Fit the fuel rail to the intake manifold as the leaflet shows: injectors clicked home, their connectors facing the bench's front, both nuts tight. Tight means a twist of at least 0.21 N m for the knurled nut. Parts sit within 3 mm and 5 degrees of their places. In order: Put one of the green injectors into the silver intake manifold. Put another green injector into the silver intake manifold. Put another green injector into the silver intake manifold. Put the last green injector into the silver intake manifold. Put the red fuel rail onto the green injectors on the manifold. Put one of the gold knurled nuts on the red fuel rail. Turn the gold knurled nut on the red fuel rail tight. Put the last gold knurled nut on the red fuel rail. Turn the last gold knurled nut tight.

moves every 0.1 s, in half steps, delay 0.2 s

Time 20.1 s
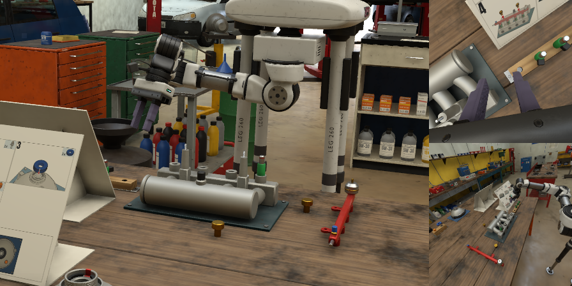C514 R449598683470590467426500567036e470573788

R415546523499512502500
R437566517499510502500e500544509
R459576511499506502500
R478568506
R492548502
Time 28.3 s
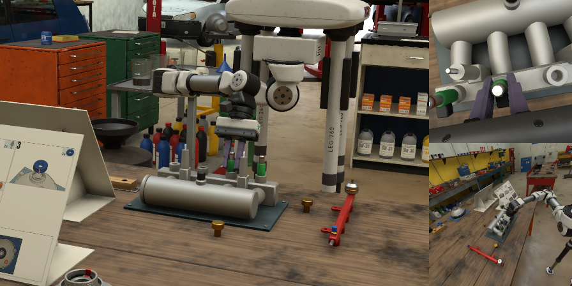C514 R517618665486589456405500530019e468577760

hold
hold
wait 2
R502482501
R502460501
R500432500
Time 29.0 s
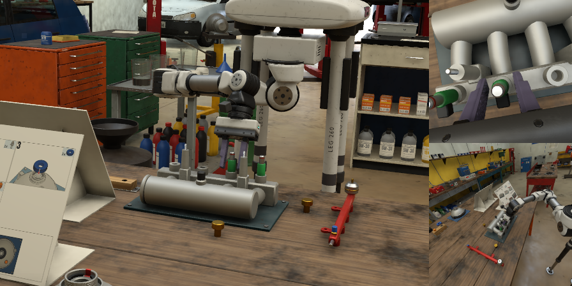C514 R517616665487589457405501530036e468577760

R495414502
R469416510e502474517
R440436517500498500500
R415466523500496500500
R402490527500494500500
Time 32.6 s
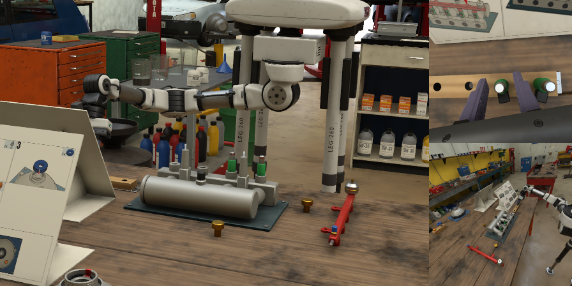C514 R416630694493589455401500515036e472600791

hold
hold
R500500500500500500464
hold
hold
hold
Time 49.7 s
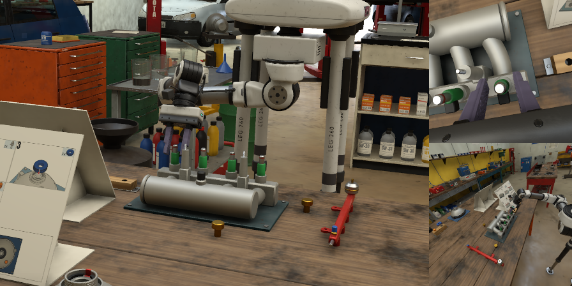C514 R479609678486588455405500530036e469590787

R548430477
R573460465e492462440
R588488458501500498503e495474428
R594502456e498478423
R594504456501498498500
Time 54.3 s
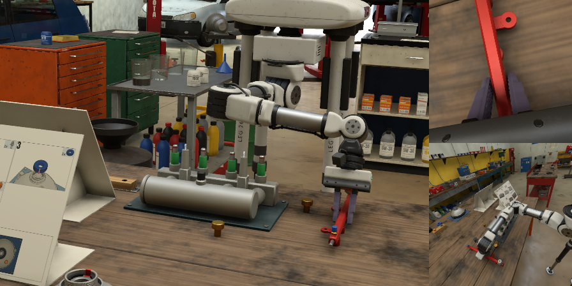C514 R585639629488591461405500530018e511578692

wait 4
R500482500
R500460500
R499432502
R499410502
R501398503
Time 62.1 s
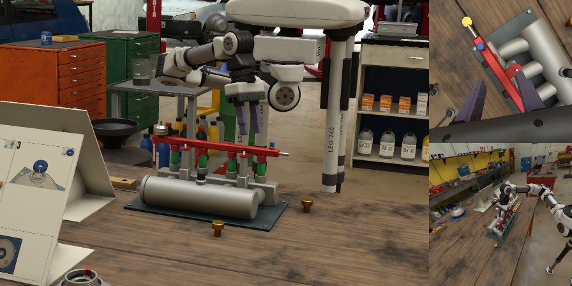C514 R534593662512596474430490429044e473560747

R593498470486552513505e553464402
R593500470482554511500e558488390
R588510470480556507500e570478397
R574538475479560500500e563500409
R554566482478564490500e546532423
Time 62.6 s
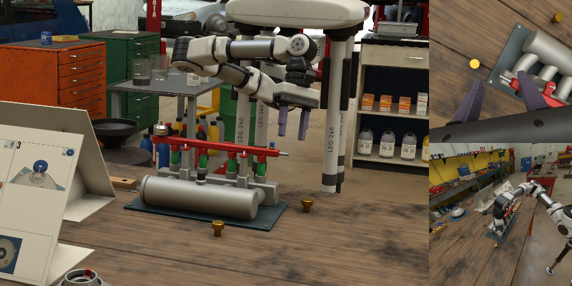C514 R559594654486591462407474473049e489549721

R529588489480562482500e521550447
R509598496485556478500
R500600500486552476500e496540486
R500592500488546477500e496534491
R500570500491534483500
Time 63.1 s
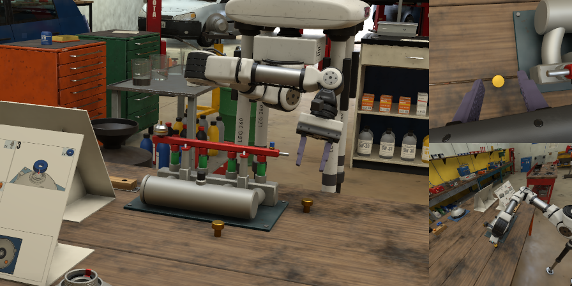C514 R566617652477588459405489529049e495559708

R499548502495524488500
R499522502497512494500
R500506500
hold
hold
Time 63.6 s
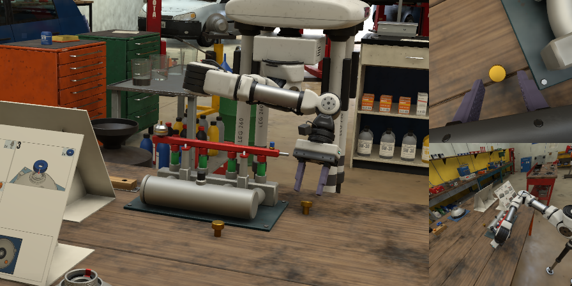C514 R566628652478588459412500547049e495565707

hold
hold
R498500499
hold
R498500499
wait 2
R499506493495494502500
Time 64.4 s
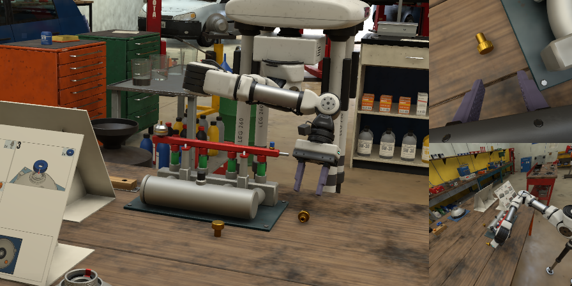C514 R566628652478588459412500547049e495565707

R498512483487486502500
R495520472478478506500
R495526465473474510500
R495528460473474510500
R494524462476476510500
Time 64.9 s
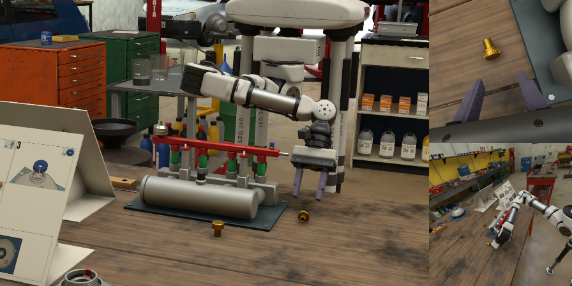C514 R565632646481580444406501534049e493567709

R494520467483484506500
R492516470489492503500
R491514472495496502500
R491510474
R492508477
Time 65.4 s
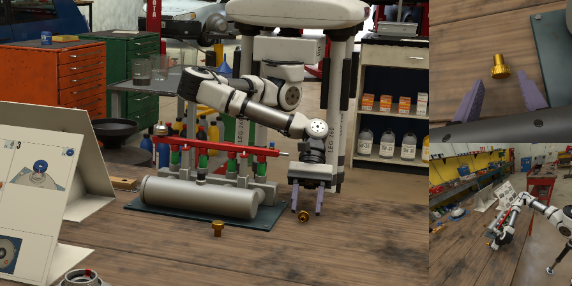C514 R564637637485571431402500521049e491571710

R493508480500500500460
R495506488500500500460
R498502495500500500460
hold
R500500500500500500465
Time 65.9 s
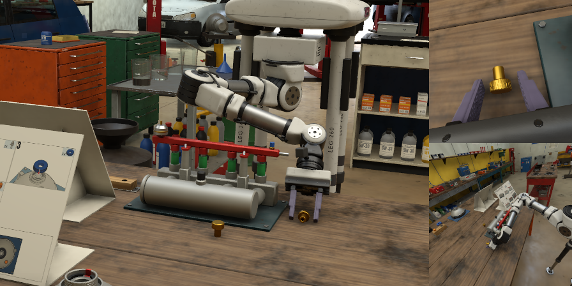C514 R562639633485571431402500521035e491572709

hold
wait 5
R511488504
R523474508e516480488
R535458511501496503500
R542446510502490508500
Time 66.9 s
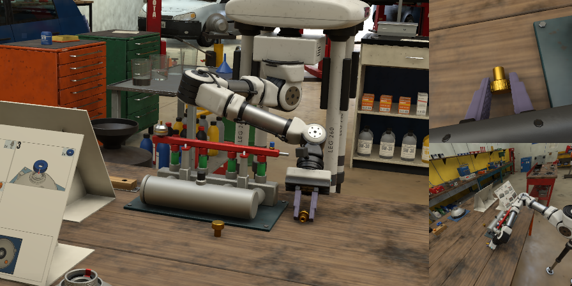C514 R564637634485571431402500521027e492570708

R535430508505476524500
R521418507508460539500
R509410508511450550500e506448515
R503410506512448553500e492484514
R499414506512446553500e489492515
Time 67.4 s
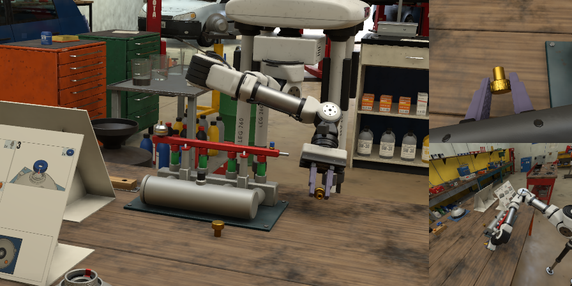C514 R572620636486571431402478498027e498555708

R497414505512446553500e491486516
R491422508512446555500e489492515
R480434511514448556500e489496515
R469448515514448556500e484492523
R460458519516450557500e477494528
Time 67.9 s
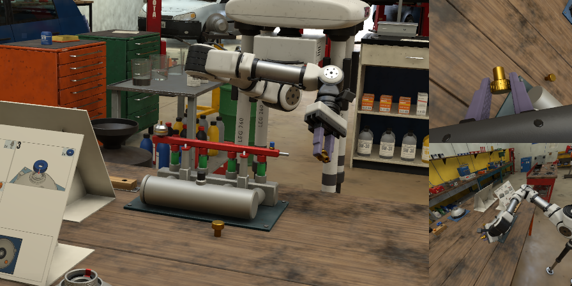C514 R570597638485571431437439451026e495553712

R450470523518450558500e476484539
R441482527520452557500e472492542
R433490529520454557500e467502546
R429496529522454558500e468494553
R426498529525454558500e472482562
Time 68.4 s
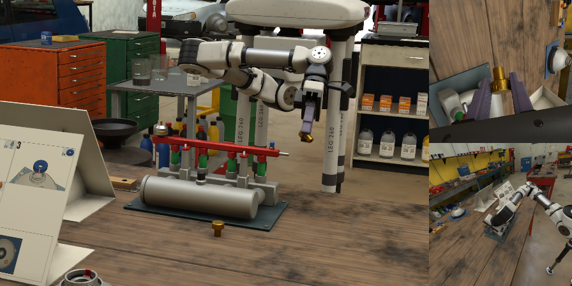C514 R557588644478572434502433426026e487552722

R425498531526454556500e468506556
R425500531526454556500e468512556
R424502528527456554500e475494564
R428506530529458553500e480482567
R434512527528460548500e481502554
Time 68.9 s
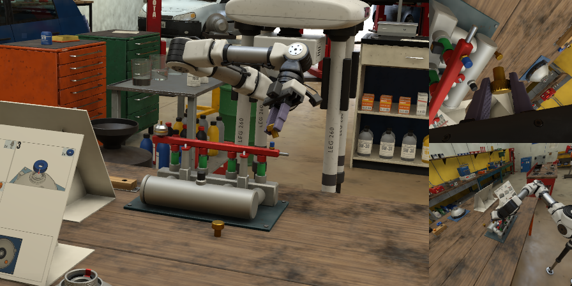C514 R537588652468571438563467430026e479551739

R455526518519472531500e481532526
R479534509510488515500e485534506
R495522502
hold
R502500501
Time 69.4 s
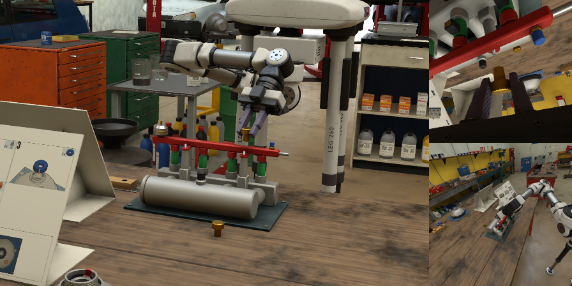C514 R525594657461571441584500445027e475555746

hold
hold
hold
R498508499499500502500
R497516498501500503500
R498518496501500503500
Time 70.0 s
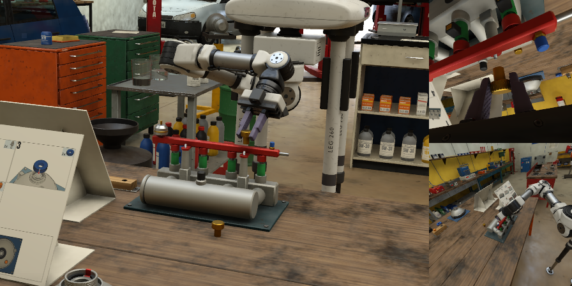C514 R525594657461571441584500445027e475555745

R498518496501500503500
R497516498
R498514499
R500512500
R500510500
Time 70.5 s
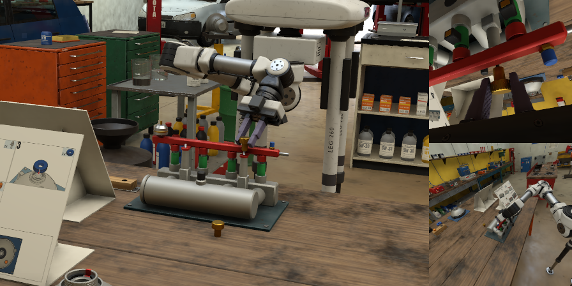C514 R524599656460570441584502445027e475556744

hold
hold
R500500500
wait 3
R500500500500500500514
hold
hold
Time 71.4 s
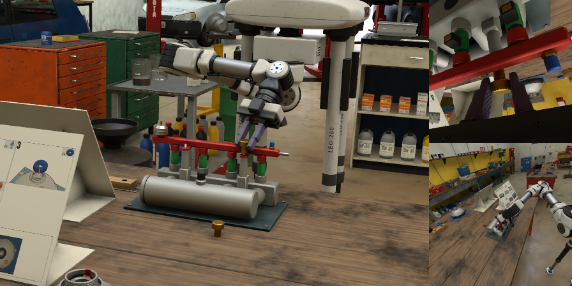C514 R524600656460570441584502445027e475557744

hold
R500502500504498500500
R500504500514490499500
R500504500529482498500
R500502500546470496500
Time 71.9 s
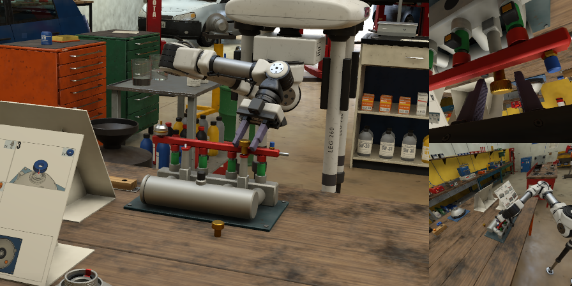C514 R524601656461572443584503446041e475556744

R503498499557460493500
R502498501560454488500e506508473
R502496501557450484500
R502494501552450481500
R503494502546454480500
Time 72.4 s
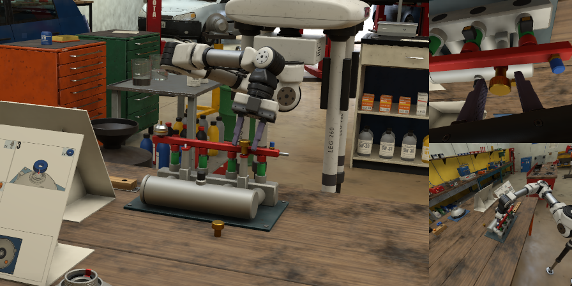C514 R524601656481594471597514482041e477557740

R502496501535464483500
R500498500520478489460
R499498502507490495500
hold
hold
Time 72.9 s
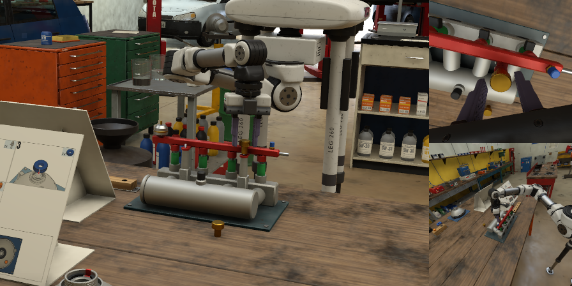C514 R524600656500600500599500517041e479560732

hold
hold
hold
hold
R497500498500546500500
R496500500500590500500
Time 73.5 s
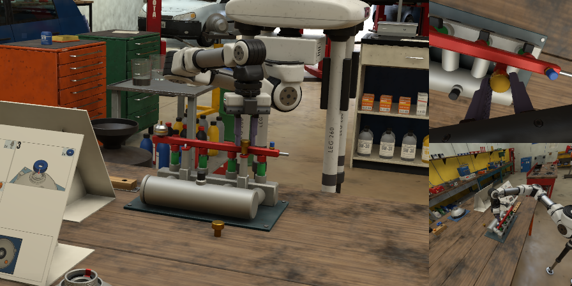C514 R525600657500600500598500518026e479560732

R496500500500606500500
R497500501500608500500
R497500501500610500500
R497502501500610500500
R499502502500608500500
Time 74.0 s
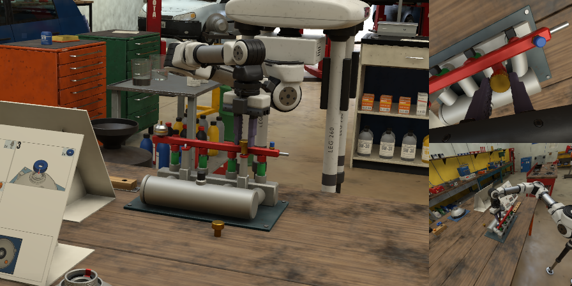C514 R524600657500600500574500433026e480553735

R499502502500606500500e502492504
R501502503500606500500e501496503
R501502503500606500500e497504501
R502502501500608500500e498504499
R502502501500608500500
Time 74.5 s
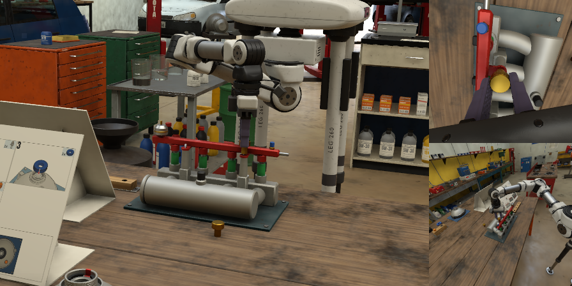C514 R524600657500600500484500401026e481550736

R503502502499606502500e500500500
R504502500499606502500
R504502500498606499500e498504499
R503502499497608501500e498506499
R504502498499606502500e501500498
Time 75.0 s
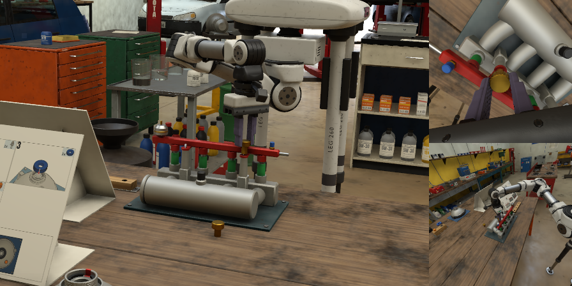C514 R524600658500600500408500460026e481549736

R504502498499606502500e499504497
R505502496497608501500
R503502495499608502500e500502496
R503502495499606502500e500502496
R503502495499606502500e500504496
